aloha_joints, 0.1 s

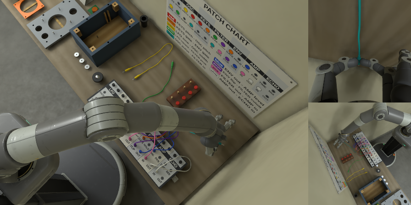R joints 36 62 0 76 -33 27 -36, 636 -488 29, 18 -36 -92, 96 28 8, 3, tips 0 -16 158, 30 115 165, 0 11 160, -30 111 168. Torso joints 874. Base. Camera 311 -425 1184, 23 22 -95, 66 -75 -2
[0.633, 1.082, -0.007, 1.320, -0.576, 0.469, -0.633, 0.02, 0.000, -0.016, 0.158, 0.030, 0.115, 0.165, 0.000, 0.011, 0.160, -0.030, 0.111, 0.168, 0.874, 0.000, 0.000, 0.000]

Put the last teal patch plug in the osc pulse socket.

[0.636, 1.064, -0.002, 1.326, -0.577, 0.486, -0.645, 0.00, 0.000, -0.010, 0.155, 0.030, 0.109, 0.170, 0.000, 0.002, 0.155, -0.030, 0.103, 0.173, 0.874, 0.000, 0.000, 0.000]
